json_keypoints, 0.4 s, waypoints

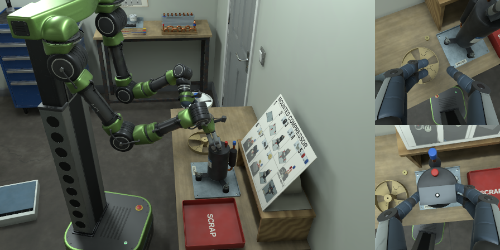R 637 -81 1047, 37 9 -92, 23 -97 0, 62, tips 0 -39 145, 12 39 147, -12 39 146. L 522 96 1042, 49 -12 -87, -25 -97 0, 36, tips 0 27 145, 12 -26 146, -12 -26 147. Base. Camera 726 -1291 2017, -14 80 -59, 98 18 1
{"right": {"points": [592.2, -91.0, 1157.9, 627.6, -40.7, 1047.0, 646.1, -120.3, 1046.9], "thumb": [0.0, -39.4, 145.1], "index": [11.5, 39.3, 146.7], "middle": [-11.5, 39.5, 146.4]}, "left": {"points": [463.7, 110.1, 1146.2, 515.1, 68.8, 1042.2, 528.8, 122.8, 1042.4], "thumb": [0.0, 27.0, 145.3], "index": [11.5, -25.9, 146.3], "middle": [-11.5, -25.7, 146.6]}, "base": [0.0, 0.0, 0.000]}

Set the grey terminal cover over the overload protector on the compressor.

{"right": {"points": [592.6, -90.3, 1150.8, 628.8, -43.0, 1040.0, 645.9, -116.6, 1039.9], "thumb": [0.0, -37.4, 145.1], "index": [11.5, 37.3, 146.7], "middle": [-11.5, 37.5, 146.4]}, "left": {"points": [463.9, 110.2, 1146.2, 515.2, 68.7, 1042.1, 528.9, 123.0, 1042.3], "thumb": [0.0, 27.1, 145.1], "index": [11.5, -26.2, 147.1], "middle": [-11.5, -25.8, 146.5]}, "base": [-0.2, -0.2, 0.000]}
